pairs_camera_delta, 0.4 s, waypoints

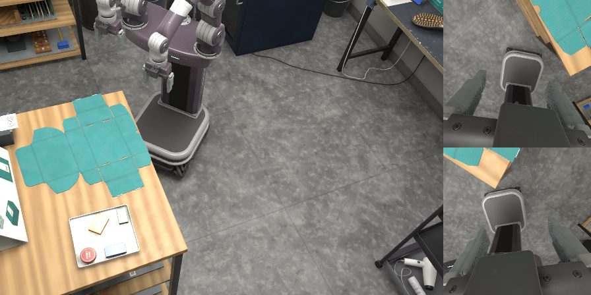R -476 -451 1933, -13 57 81, -92 -38 12, 94. L -263 -262 1869, -13 57 81, -92 -38 12, 94. Base. Camera 2400, 13 -57 -81

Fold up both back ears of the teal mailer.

R: position x=+0 y=+0 z=+0 | L: position x=+0 y=+0 z=+0 | base forward=+50 left=+114 turn_left=-12.0
